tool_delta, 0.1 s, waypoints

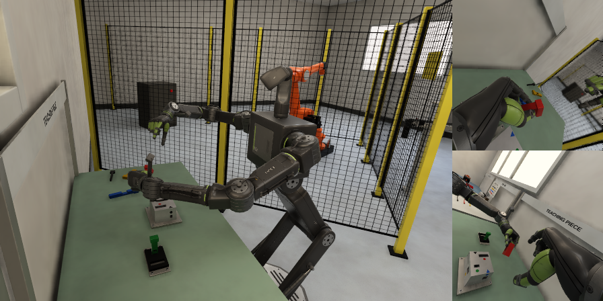R -288 383 1185, -8 83 -56, -20 -56 -80, 55, tips 15 -1 124, 15 94 125, 6 44 74, -10 40 66, -22 39 60. L -309 475 1020, 10 22 97, 99 -7 -8, 3, tips 14 -32 124, 16 -56 125, 6 -45 63, -10 -42 56, -22 -41 51. Base. Camera 680, 2 33 94, 100 -5 0

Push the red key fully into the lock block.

R485522551483513484500m500500500r500500501l500500500 L521497538509529499497t507461480i508537478m500500500r500500500l500500500 B500499500
